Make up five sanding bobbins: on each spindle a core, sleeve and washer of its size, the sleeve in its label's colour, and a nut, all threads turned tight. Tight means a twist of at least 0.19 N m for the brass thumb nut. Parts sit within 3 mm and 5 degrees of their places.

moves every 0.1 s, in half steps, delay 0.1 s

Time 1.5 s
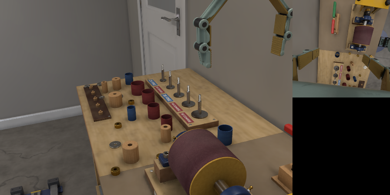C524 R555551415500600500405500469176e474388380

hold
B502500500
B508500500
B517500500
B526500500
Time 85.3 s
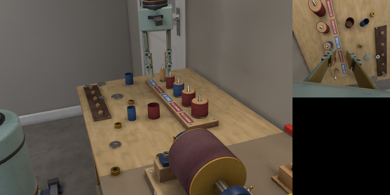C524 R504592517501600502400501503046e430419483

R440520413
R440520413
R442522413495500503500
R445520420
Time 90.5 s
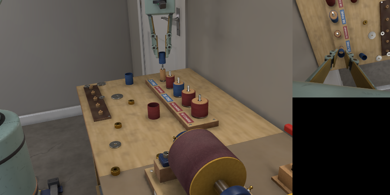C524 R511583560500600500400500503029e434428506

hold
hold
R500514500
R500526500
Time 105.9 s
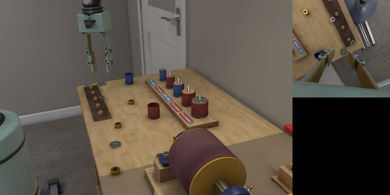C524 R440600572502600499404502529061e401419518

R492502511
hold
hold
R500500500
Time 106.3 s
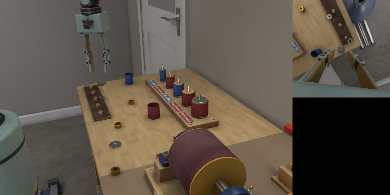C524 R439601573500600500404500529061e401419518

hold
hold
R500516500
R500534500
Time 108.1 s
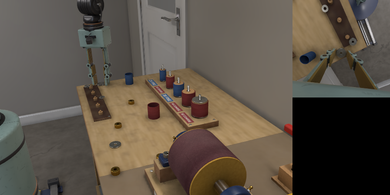C524 R439616573500600500404500529051e408427529

hold
hold
hold
R500492500
R500474500500500500494
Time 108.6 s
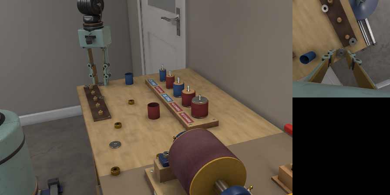C524 R439616573500600500404500529043e408427528

R505452495
R517438487
R536444471
R556460452
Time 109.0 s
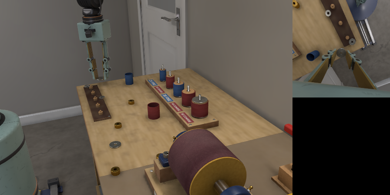C524 R441606571500600501404500529043e405420518

R571476439
R578484434
R578488434
R576490434
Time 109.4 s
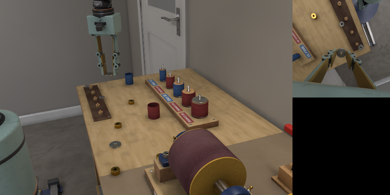C524 R457600558498600502404498529043e413418508

R578490436
R578488436
R578488434
R578488434
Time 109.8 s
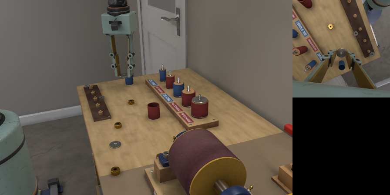C524 R474598544498600501404498529043e420419499

R578488436
R576488434
R578488434
R578490434
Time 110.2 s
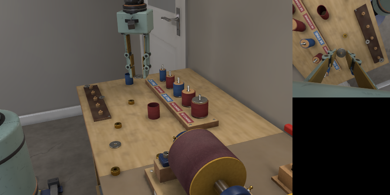C524 R491595530499600501404498529043e428420491

R578490436
R578490436
R578488436
R578488434
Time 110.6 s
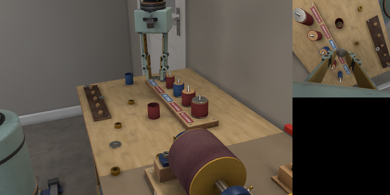C524 R508592516499600501404498529043e435422483

R578490434
R578492436
R570496443
R556500452
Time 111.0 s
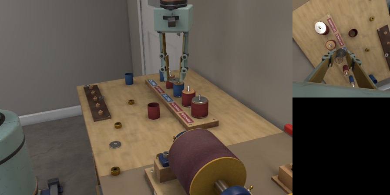C524 R525590502499600501404498529043e444426477

R539504467
R524504482
R510504492
hold
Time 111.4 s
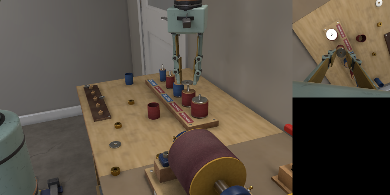C524 R533590496499600501404499529043e447428475

R500500500
hold
hold
hold
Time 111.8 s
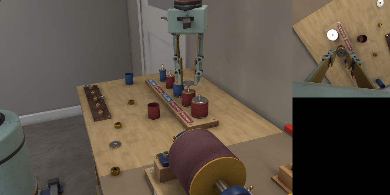C524 R533590496500600500404500529043e447427475

R500502500
R500506502
R500510502
R500510500
R500510500
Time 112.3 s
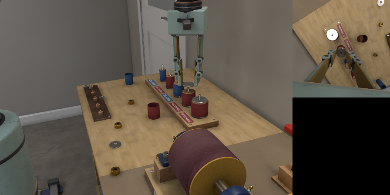C524 R533592496500600500404500529043e448428475

R500510500
R502512500
R500510500
R500510500
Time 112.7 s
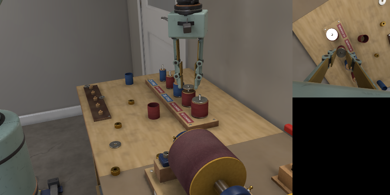C524 R533595496500600500404500529043e449429475

R500510500
R500510500
R500510500
R500506500
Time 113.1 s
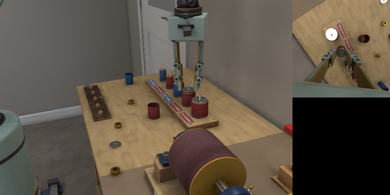C524 R533597496500600500404500529043e451430476

hold
R500500500
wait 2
R500500500500500500511
hold
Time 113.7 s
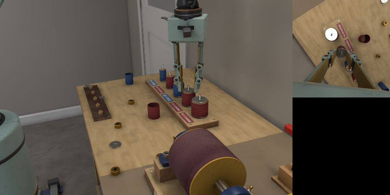C524 R533597496500600500404500529043e451430476

hold
hold
R496492497
R488478489
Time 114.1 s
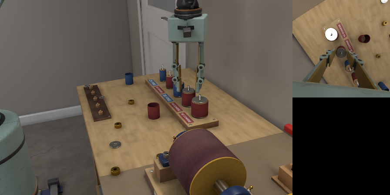C524 R533597496500600500404500529054e450430476

R467474471
R443484450
R425500436
R418508431
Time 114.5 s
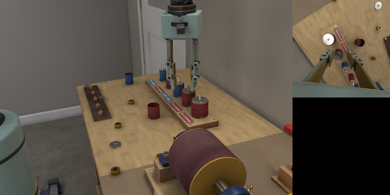C524 R524593488501600500404501529054e442423470

R418510429
R418510429
R418510429
R418510429
